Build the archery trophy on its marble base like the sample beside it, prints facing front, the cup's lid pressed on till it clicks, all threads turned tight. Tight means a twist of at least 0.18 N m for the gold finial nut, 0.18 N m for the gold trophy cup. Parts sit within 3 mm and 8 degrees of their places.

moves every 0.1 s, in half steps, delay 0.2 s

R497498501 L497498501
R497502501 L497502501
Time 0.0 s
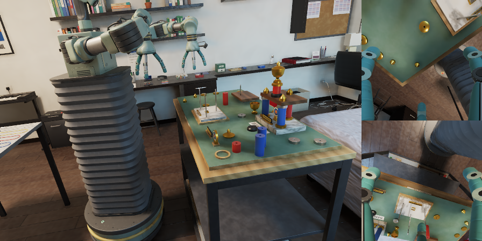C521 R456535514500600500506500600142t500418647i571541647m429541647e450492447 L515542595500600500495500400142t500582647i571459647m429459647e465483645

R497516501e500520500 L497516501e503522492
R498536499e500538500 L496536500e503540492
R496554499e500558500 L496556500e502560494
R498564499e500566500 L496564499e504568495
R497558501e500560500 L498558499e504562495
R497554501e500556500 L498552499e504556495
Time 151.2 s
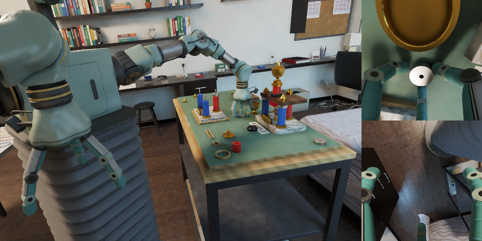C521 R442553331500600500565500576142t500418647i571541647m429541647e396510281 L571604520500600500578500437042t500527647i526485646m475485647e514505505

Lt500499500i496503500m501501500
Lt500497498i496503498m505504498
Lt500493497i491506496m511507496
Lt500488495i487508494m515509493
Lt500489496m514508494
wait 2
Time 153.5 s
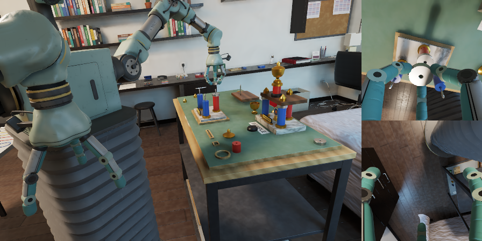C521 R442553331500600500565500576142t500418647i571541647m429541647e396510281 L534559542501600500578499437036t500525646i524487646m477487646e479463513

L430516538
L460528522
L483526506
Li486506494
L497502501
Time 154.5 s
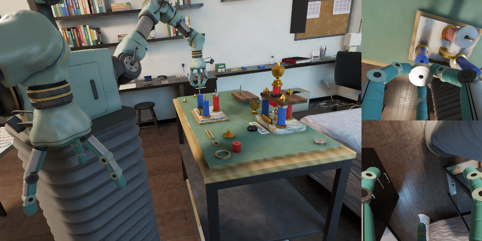C521 R442553331500600500565500576142t500418647i571541647m429541647e396510281 L518563552500600500578500437036t500524646i523486646m477487646e471464518

L498504499
L496504499
L496504499i488507495
L496506499
L496508499
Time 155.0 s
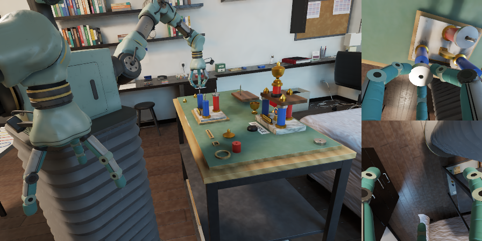C521 R442553331500600500565500576142t500418647i571541647m429541647e396510281 L518564552500600500578500437036t500524646i523486646m477487646e472464518

L497510501
L497510501
L497508501
L496508499
L496508499
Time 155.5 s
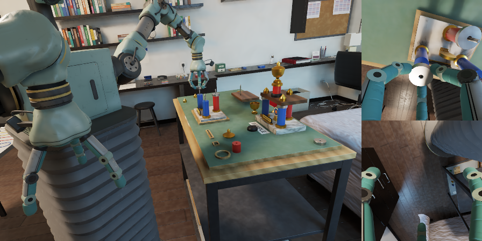C521 R442553331500600500565500576142t500418647i571541647m429541647e396510281 L518567552500600500578500437036t500525646i523487646m477487646e472466519

L496508499
hold
hold
hold
hold
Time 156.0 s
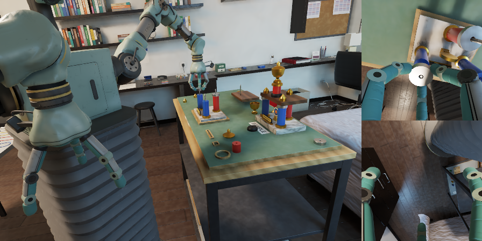C521 R442553331500600500565500576142t500418647i571541647m429541647e396510281 L518569552500600500578500437036t500525646i523487646m477487646e473466519

L497510501
L497524501
L498530499
L498526499
L496518499
L496512500
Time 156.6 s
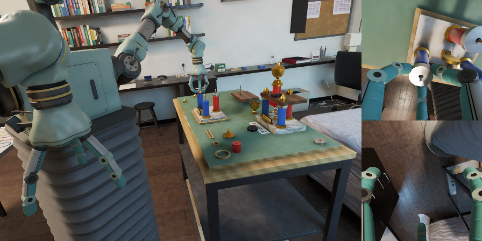C521 R442553331500600500565500576142t500418647i571541647m429541647e396510281 L518573552500600500577500437036t500525646i523487646m477487646e474469521

Lm514506495
hold
hold
Lt500492497i490505496m510505496
L498500499t500497499i497502499m503502499
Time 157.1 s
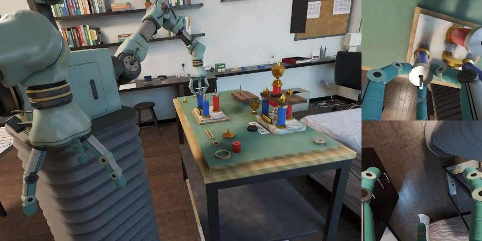C521 R442553331500600500565500576142t500418647i571541647m429541647e396510281 L518575552500600500578500437037t500525646i524486646m476486646e474470521

L498498499t500501500i501500500m499500500
L498494499t500502500i502499500m498499500
L496480500t500504500i503498500m497499500
L496462499t500504500i503498500m497498500
L490436492t500513500i510494500m490494500
L484418481t500512500
L470404466
L460402453t500504500i503498500e457424448
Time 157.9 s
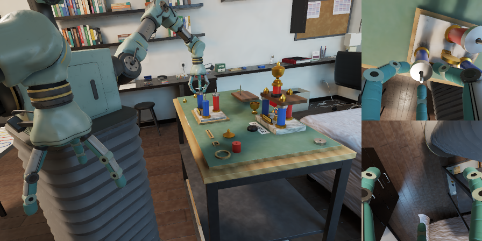C521 R443553331500600500565500576142t500418647i571541647m429541647e396510281 L518569551500600500578500437053t500534646i530483646m470482646e471465518

L463422456
L473450469
L485474482
L489482490
L489482490
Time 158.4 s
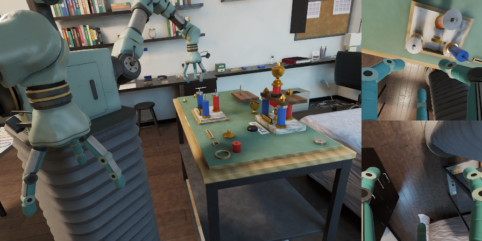C521 R442554331500600500565500576142t500418647i571541647m429541647e396510281 L512553543500600500578500437065t500541646i535480646m465479646e464453511

L487482489
L488480487e478494501
L487482484497500501500e461506518
L484486475493504502500e422538561
L485484482496502500500e395578595
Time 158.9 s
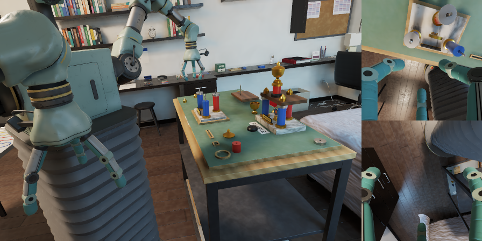C521 R442553331500600500565500576142t500418647i571541647m429541647e396510281 L510550541500600500578500437065t500541646i535480646m465479646e460451510

L484474490503500499500e386594601
L481460489e399596582
L478458484505498498500e428576557
L485468484503498499500e459548532
hold
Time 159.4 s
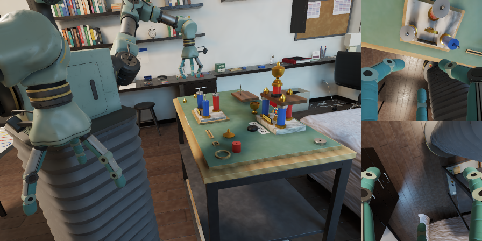C521 R442553332500600500565500576142t500418647i571541647m429541647e396510281 L507545537500600499577500436065t500541646i535480646m465479646e439468527

hold
hold
hold
hold
hold
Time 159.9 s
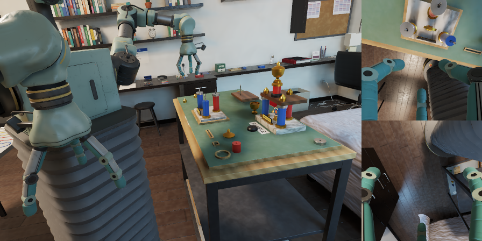C521 R443554331500600500565500576142t500418647i571541647m429541647e396510281 L506542536500600500578500437065t500541646i535480646m465479646e437470529

B499501497
B497506488
B493512475
B489519461
B485525448
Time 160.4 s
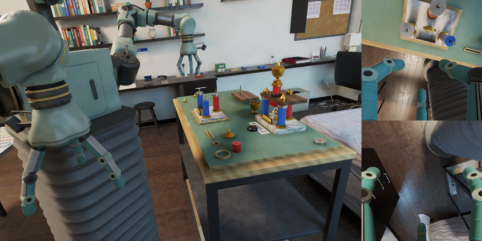C521 R441554331500600500566500575142t500418647i571541647m429541647e395510282 L507542535500600500577500436065t500541646i535480646m465479646e438470529

B483531438
B481535429
B480537423
B479539418
B479540418
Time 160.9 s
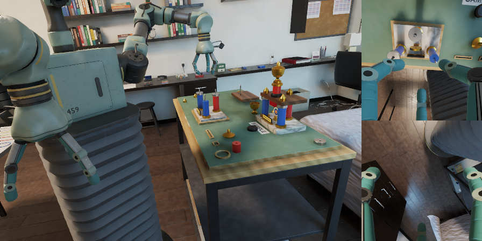C521 R428553340500600500579500562142t500418647i571541647m429541647e374510299 L530542528500600500564500423065t500541646i535480646m465479646e461470534

B479540419
B480538423
B482534429
B484530438
B486525448
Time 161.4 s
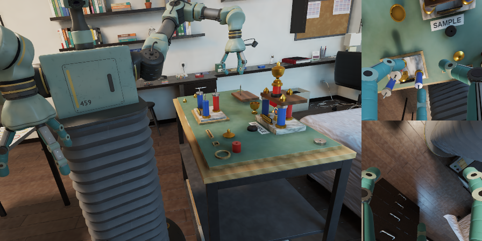C521 R411553357500600500594500535142t500418647i571541647m429541647e345510338 L565543506500600500538500407065t500541646i535480646m465479646e504470532

B489519460
B493512474
B497506488
hold
hold
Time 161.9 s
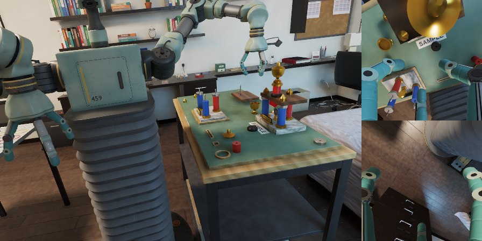C521 R405553367500600500598500521142t500418647i571541647m429541647e337511355 L579543492500600500524500403065t500541646i535480646m465479646e519470528

hold
hold
hold
L501484485
R497498501 L500468464
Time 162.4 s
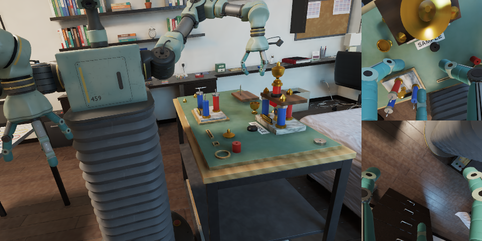C521 R405554367500600500598500521142t500418647i571541647m429541647e338510355 L579542491500600500523500403065t500541646i535480646m465479646e520470528

L502452430e528486470
L505450410e544496463
L512470392e562506454
L519500385
L526538390
